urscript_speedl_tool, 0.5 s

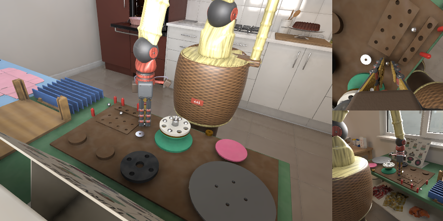R -54 444 632, 0 100 0, -10 0 99, 21. Camera 483, 4 53 85, 100 -7 0

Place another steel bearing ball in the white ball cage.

speedl(in_tool([-0.001, -0.003, 0.010, 0.00, 0.00, 0.00]), a=5)
rq_move(232)
